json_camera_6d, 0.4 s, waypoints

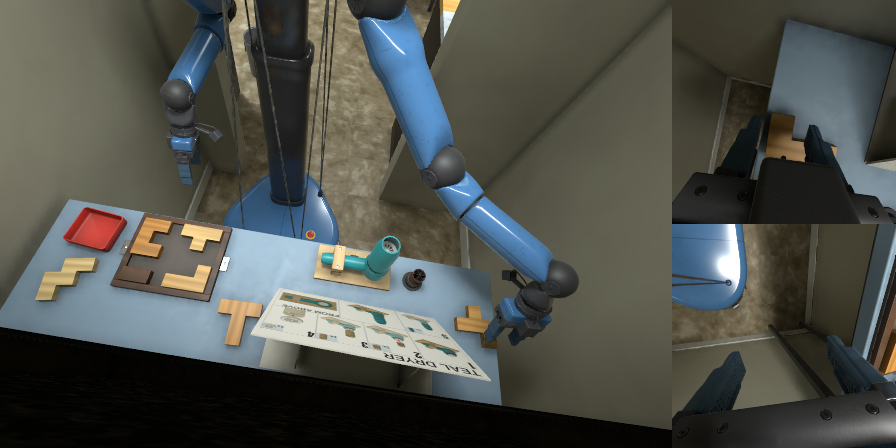R -429 -160 935, -16 71 68, 10 70 -71, 94. L 410 279 777, -15 75 64, -99 -14 -6, 52. Base. Camera 834, 12 -44 -89
{"right": {"position": [-0.429, -0.160, 0.935], "rotation": [0.982, 0.048, 0.183, 0.098, 0.699, -0.709], "gripper": 0.094}, "left": {"position": [0.410, 0.279, 0.777], "rotation": [-0.043, 0.643, -0.765, -0.988, -0.142, -0.064], "gripper": 0.052}, "base": [0.000, 0.000, 0.000]}

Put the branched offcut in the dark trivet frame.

{"right": {"position": [-0.430, -0.160, 0.935], "rotation": [0.982, 0.048, 0.183, 0.098, 0.699, -0.709], "gripper": 0.094}, "left": {"position": [0.404, 0.301, 0.816], "rotation": [-0.037, 0.642, -0.766, -0.989, -0.131, -0.062], "gripper": 0.052}, "base": [0.000, 0.000, 0.000]}
